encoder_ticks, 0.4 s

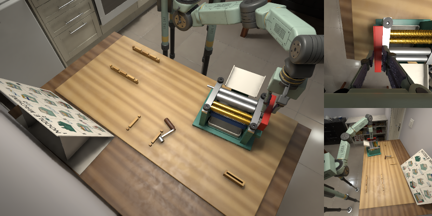R joints -62 116 89 50 70 107 26, 739 353 189, 0 0 -100, -29 -96 0, 20. Torso joints 586. Base. Camera 1198 97 795, -53 -14 -83, -20 98 -3
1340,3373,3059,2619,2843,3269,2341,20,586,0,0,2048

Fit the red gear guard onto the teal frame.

1314,3349,3060,2679,2846,3235,2312,0,586,0,0,2048
